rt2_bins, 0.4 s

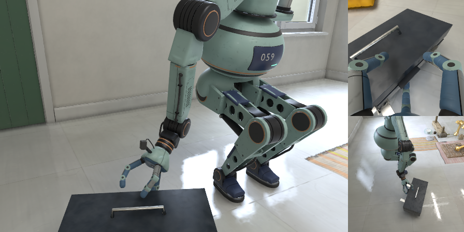R 60 -516 182, 32 -73 -60, -89 -2 -45, 85, tips 0 -50 147, 43 25 146, -45 27 147. Camera 722 -774 677, -81 47 -34, 50 87 0

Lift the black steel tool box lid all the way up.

0 148 124 168 130 183 146 106 128 128 128 128 128 128 130 127 128
